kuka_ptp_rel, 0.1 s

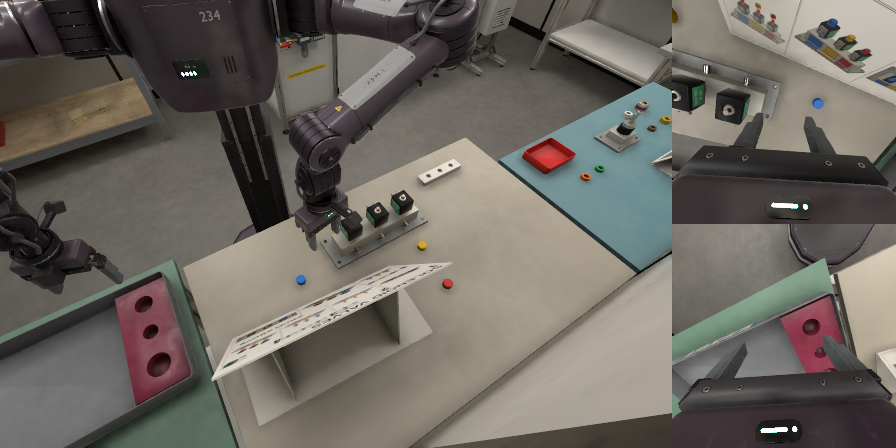R joints 113 61 -129 108 -69 5 134, 441 -322 1002, 0 0 -100, 0 100 0, 110. L joints 99 45 -116 115 -70 -3 10, 409 182 979, 0 0 -100, 52 -85 0, 59. Torso joints 837. Base. Camera 834 143 1620, -58 9 -81, 18 98 -2

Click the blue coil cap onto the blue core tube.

R: PTP_REL {A1 0.03, A2 0.03, A3 0.00, A4 0.07, A5 -0.02, A6 -0.03, A7 0.04}
L: PTP_REL {A1 -2.15, A2 -4.29, A3 0.69, A4 -4.15, A5 0.42, A6 -0.15, A7 3.42}
